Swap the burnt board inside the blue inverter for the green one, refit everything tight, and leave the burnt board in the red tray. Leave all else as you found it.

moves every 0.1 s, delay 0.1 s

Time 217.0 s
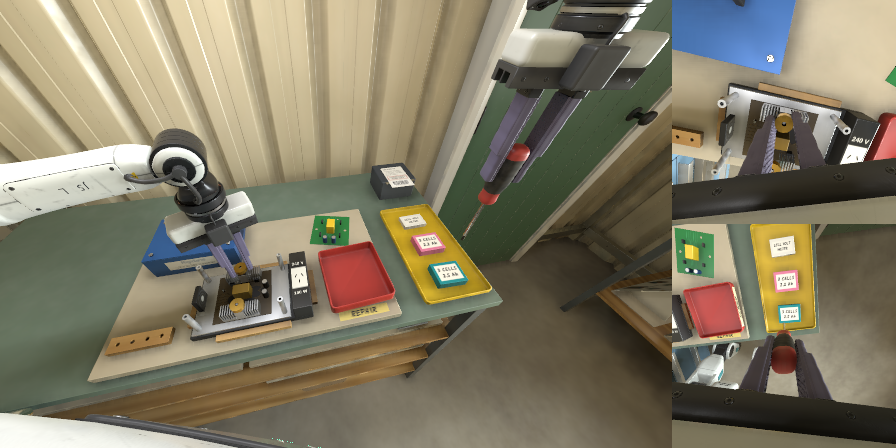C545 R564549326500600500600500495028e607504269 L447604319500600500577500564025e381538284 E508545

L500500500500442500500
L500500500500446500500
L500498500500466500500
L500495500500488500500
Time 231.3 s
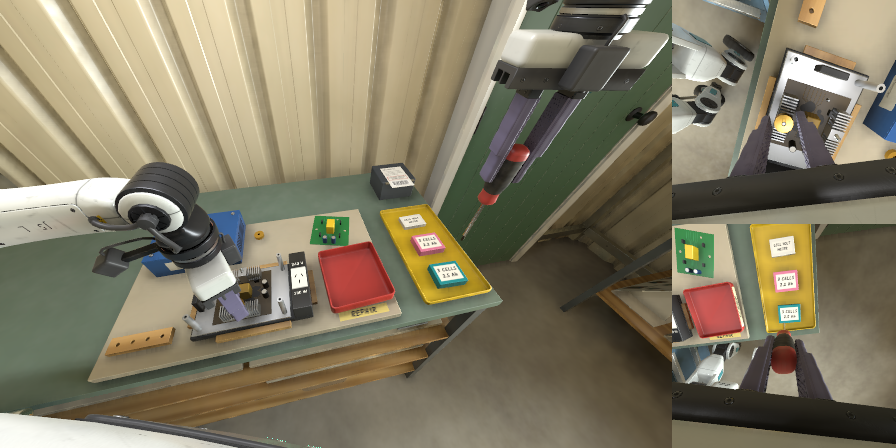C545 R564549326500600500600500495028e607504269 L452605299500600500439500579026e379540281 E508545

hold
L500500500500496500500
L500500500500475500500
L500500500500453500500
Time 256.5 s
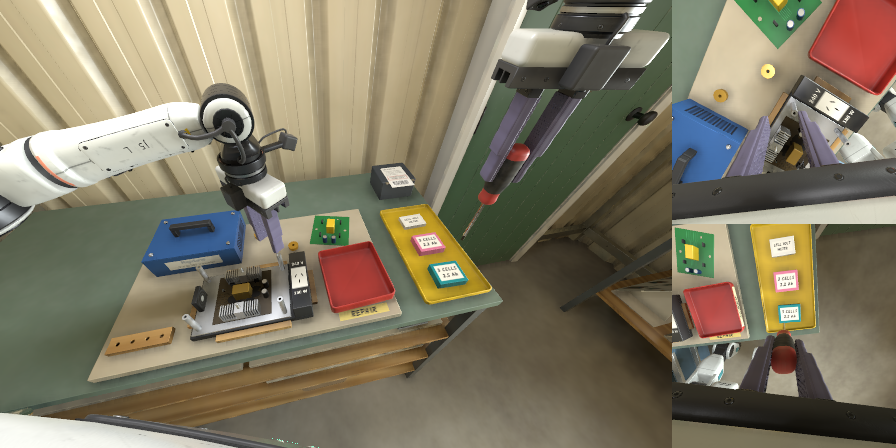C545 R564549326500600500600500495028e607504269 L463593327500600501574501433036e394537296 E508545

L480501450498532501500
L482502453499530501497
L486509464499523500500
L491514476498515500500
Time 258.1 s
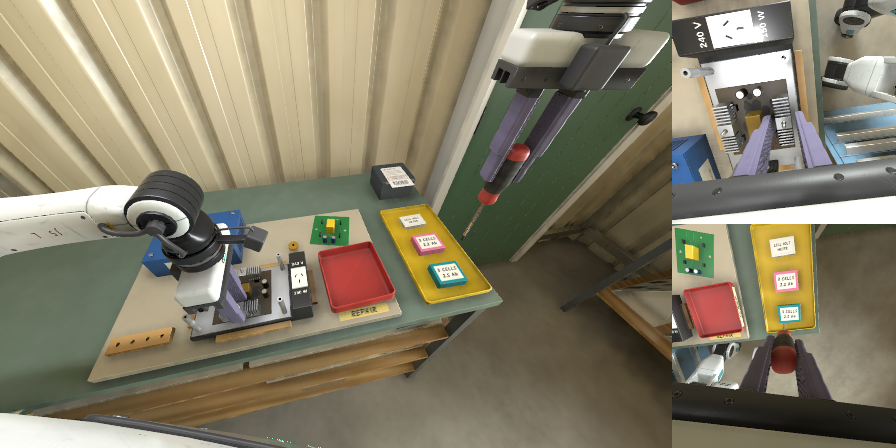C545 R564549326500600500600500495028e607504269 L452608299500600500521500402033e379543281 E508545

L500500500
L500500500500500500467
hold
hold
hold
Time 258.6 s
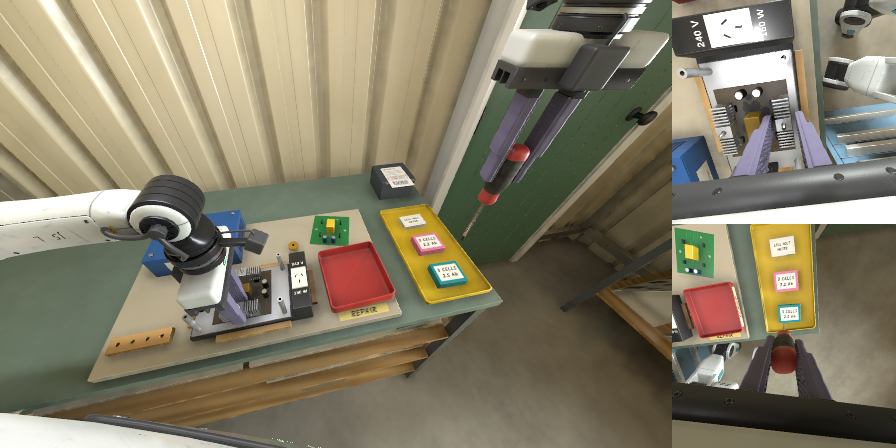C545 R564549326500600500600500495028e607504269 L452609299500600500521500402027e379543281 E508545

hold
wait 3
L500483500
L500466500
L498461501
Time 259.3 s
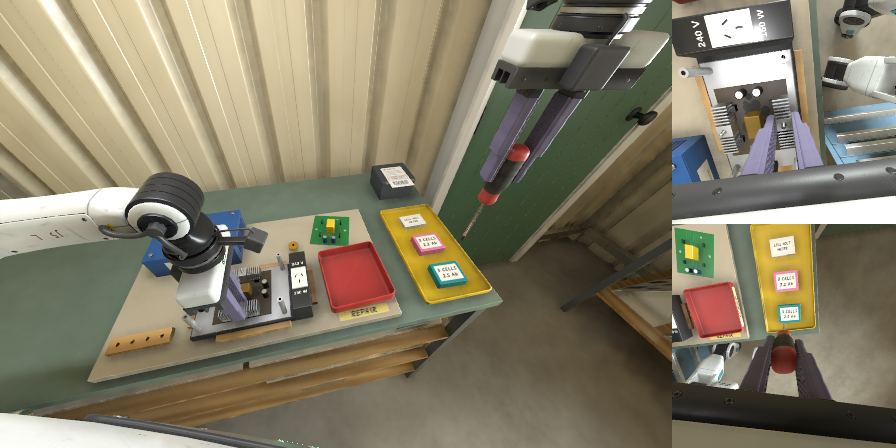C545 R564549326500600500600500495028e607504269 L452606299500600500521499402022e379542281 E508545

L493466501
L479475504
L465484507
L453493508
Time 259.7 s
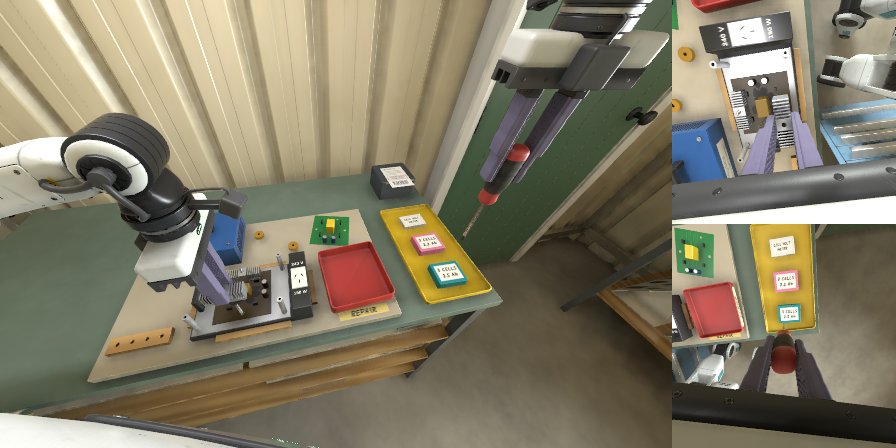C545 R564549326500600500600500495028e607504269 L447591300500600500521500402022e376537278 E508545

L446498509
L443500510501500501500
L444501510
L452506508
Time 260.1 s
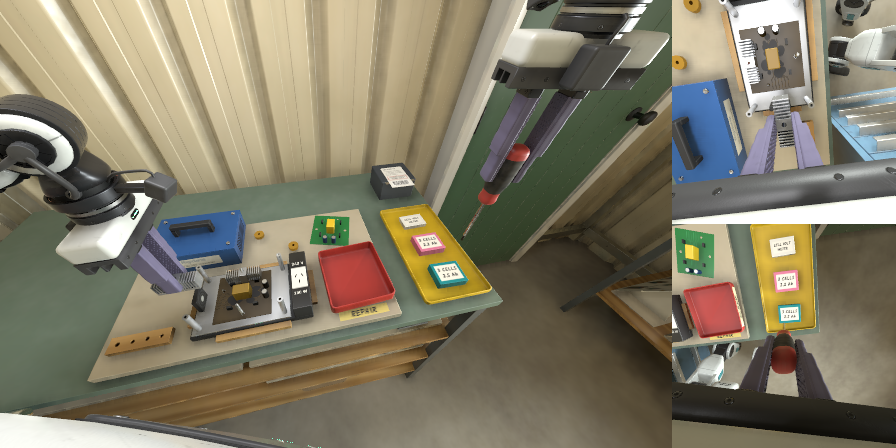C545 R564549326500600500600500495028e607504269 L425590304501600500521500402022e366535258 E508545

L462512506
L476518504
L490524502
L497528501
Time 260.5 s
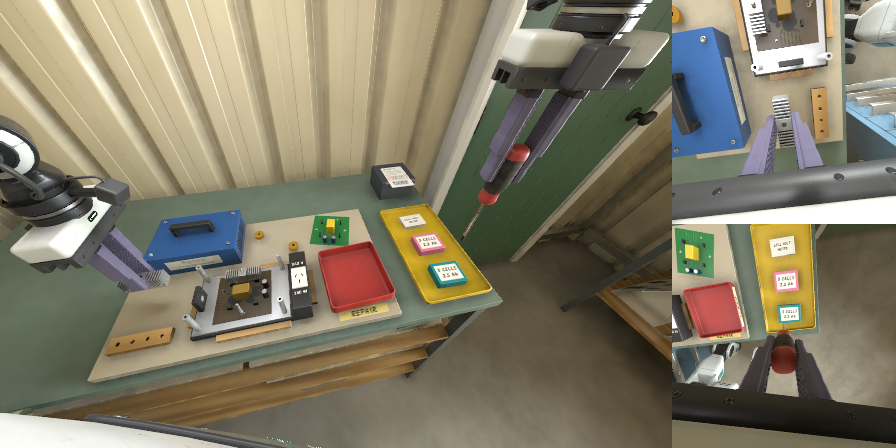C545 R564549326500600500600500495028e607504269 L408595306500600500521500402022e363535246 E508545

L500530500
L501530500
L501528500
L500520500
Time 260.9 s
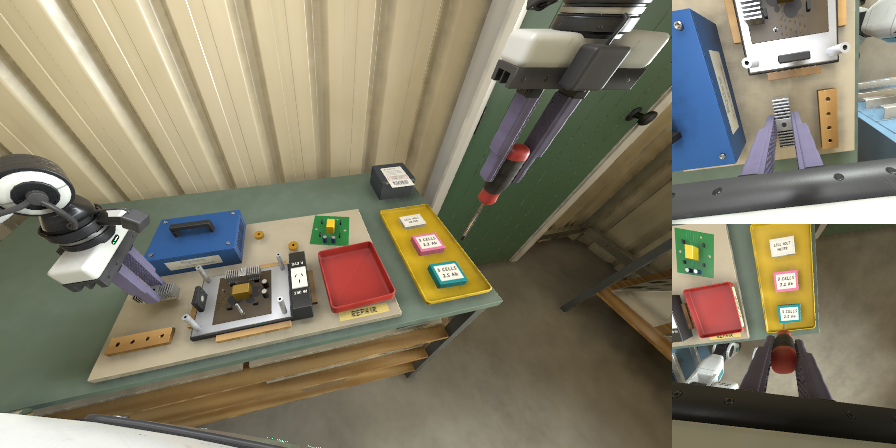C545 R564549326500600500600500495028e607504269 L407609306500600500521500402022e363535246 E508545

L500510500
L500505500
L500505500500500500512
hold
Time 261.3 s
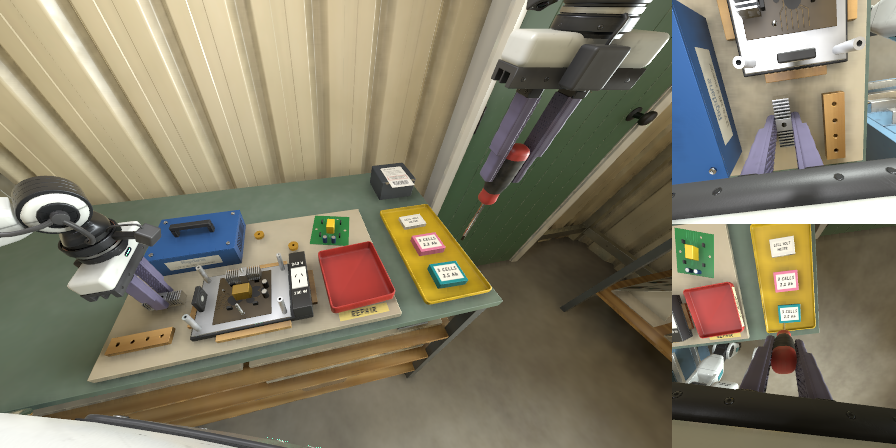C545 R564549326500600500600500495028e607504269 L407614306500600500521500402022e363536246 E508545

L500501500
hold
hold
hold
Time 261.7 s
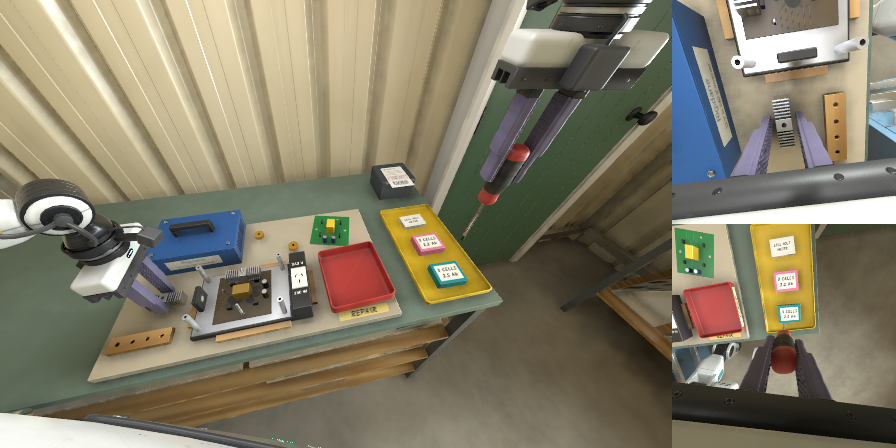C545 R564549326500600500600500495028e607504269 L407615307500600500521500402034e363536247 E508545

L500484500
L500469500
L500464500
L502465500
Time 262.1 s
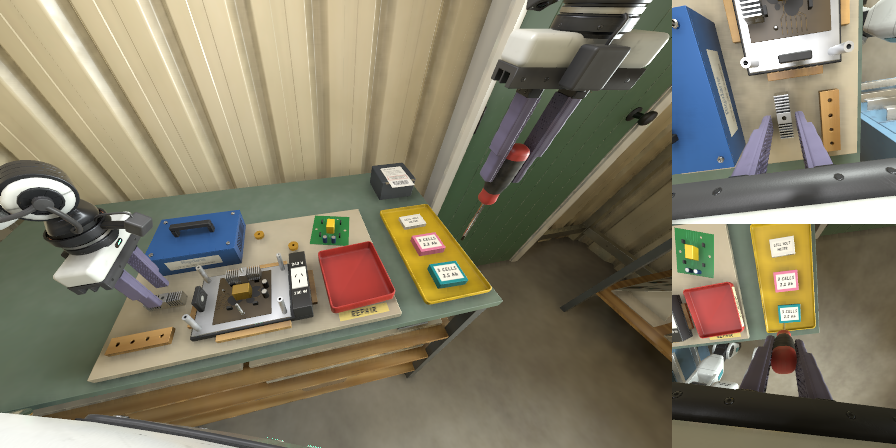C545 R564549326500600500600500495028e607504269 L407606307500600500521500402034e363535246 E508545

L508470502
L516477505
L530487510
Re500500500 L542494514e513503544
